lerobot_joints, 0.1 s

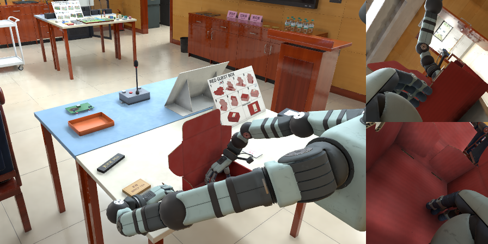R joints 70 -2 66 22 34 -43 -123, 562 -7 793, -9 5 -99, 17 98 3, 81, tips 13 -10 103, 18 88 105, 6 87 104, -11 88 102. L joints 56 50 77 43 -36 -81 -96, 489 295 882, 10 -65 -76, -11 75 -65, 49, tips 13 -8 105, 17 -70 105, 3 -70 105, -10 -71 102. Torso joints 797. Base. Camera -233 752 1629, 73 -52 -45, -57 -82 2
{"right_j1.pos": 70.5, "right_j2.pos": -1.5, "right_j3.pos": 66.1, "right_j4.pos": 22.5, "right_j5.pos": 33.7, "right_j6.pos": -42.8, "right_j7.pos": -122.8, "right_grip.pos": 100, "right_thumb_x.pos": 13.0, "right_thumb_y.pos": -9.7, "right_thumb_z.pos": 103.5, "right_index_x.pos": 17.8, "right_index_y.pos": 87.8, "right_index_z.pos": 104.7, "right_middle_x.pos": 5.7, "right_middle_y.pos": 87.1, "right_middle_z.pos": 104.1, "right_ring_x.pos": -10.7, "right_ring_y.pos": 88.5, "right_ring_z.pos": 102.3, "left_j1.pos": 55.9, "left_j2.pos": 50.2, "left_j3.pos": 77.1, "left_j4.pos": 43.2, "left_j5.pos": -36.0, "left_j6.pos": -81.3, "left_j7.pos": -96.3, "left_grip.pos": 61, "left_thumb_x.pos": 12.6, "left_thumb_y.pos": -8.4, "left_thumb_z.pos": 104.5, "left_index_x.pos": 17.4, "left_index_y.pos": -70.5, "left_index_z.pos": 105.0, "left_middle_x.pos": 3.3, "left_middle_y.pos": -70.4, "left_middle_z.pos": 105.0, "left_ring_x.pos": -10.5, "left_ring_y.pos": -71.0, "left_ring_z.pos": 102.2, "t1.pos": 797.1, "forward.pos": 0.0, "left.pos": 0.0, "turn_left.pos": 0.0}

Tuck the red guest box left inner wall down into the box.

{"right_j1.pos": 69.6, "right_j2.pos": -3.4, "right_j3.pos": 62.9, "right_j4.pos": 19.8, "right_j5.pos": 32.8, "right_j6.pos": -44.3, "right_j7.pos": -120.7, "right_grip.pos": 100, "right_thumb_x.pos": 12.7, "right_thumb_y.pos": -9.4, "right_thumb_z.pos": 103.5, "right_index_x.pos": 17.7, "right_index_y.pos": 87.8, "right_index_z.pos": 104.8, "right_middle_x.pos": 3.2, "right_middle_y.pos": 88.4, "right_middle_z.pos": 105.5, "right_ring_x.pos": -10.7, "right_ring_y.pos": 88.7, "right_ring_z.pos": 102.3, "left_j1.pos": 49.4, "left_j2.pos": 42.9, "left_j3.pos": 85.7, "left_j4.pos": 32.6, "left_j5.pos": -31.2, "left_j6.pos": -86.1, "left_j7.pos": -101.6, "left_grip.pos": 61, "left_thumb_x.pos": 12.8, "left_thumb_y.pos": -8.2, "left_thumb_z.pos": 104.5, "left_index_x.pos": 17.4, "left_index_y.pos": -70.5, "left_index_z.pos": 105.0, "left_middle_x.pos": 3.4, "left_middle_y.pos": -70.3, "left_middle_z.pos": 104.7, "left_ring_x.pos": -10.5, "left_ring_y.pos": -70.9, "left_ring_z.pos": 102.2, "t1.pos": 796.2, "forward.pos": 0.0, "left.pos": 0.2, "turn_left.pos": 0.0}
